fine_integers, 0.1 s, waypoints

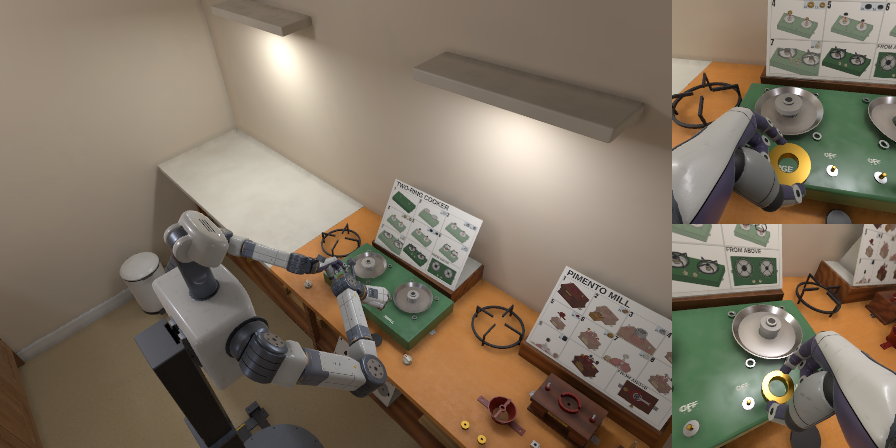R 590 -70 993, 24 24 -94, 71 -70 0, 23, tips 15 20 124, 15 70 125, 6 45 63, -10 42 56, -22 42 51. L 576 115 986, 25 -53 -81, -90 -43 0, 34, tips 15 -12 124, 16 -77 125, 6 -45 62, -10 -42 56, -22 -42 51. Base. Camera -112 -878 2323, 43 62 -66, 76 -64 -11
59048,-6975,99254,-27404,-11499,-4756,2263,1520,1995,12420,1525,7031,12507,644,4484,6317,-1010,4233,5602,-2178,4197,5101,57575,11501,98570,22901,-14381,7477,3380,1535,-1226,12435,1550,-7715,12504,620,-4499,6248,-996,-4220,5599,-2193,-4198,5088,0,0,0

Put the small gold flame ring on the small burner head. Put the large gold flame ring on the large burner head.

64015,-9067,99854,-27154,-11956,-4713,880,1697,3577,12101,1702,5448,12112,643,4487,6378,-1013,4245,5583,-2117,4153,5148,62742,12102,99370,23131,-14107,7553,1826,1645,-2960,12168,1674,-6041,12217,620,-4501,6238,-1074,-4357,5531,-2142,-4138,5089,4,-6,0
